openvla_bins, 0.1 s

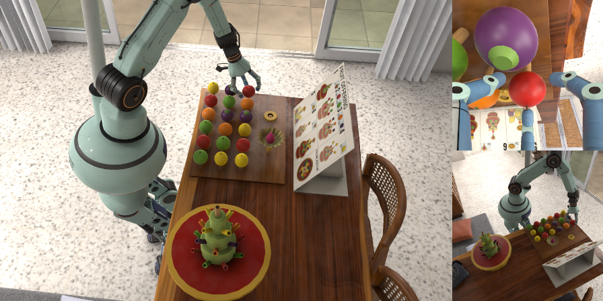R 90 -255 1702, 37 69 63, 72 -64 28, 65, tips 0 -41 146, 35 20 146, -35 20 146. Base. Camera 1997, 1 -64 -77

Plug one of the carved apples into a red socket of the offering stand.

128 129 129 128 128 128 119 128 128 128 128 128 128 128 128 128 128 128 128
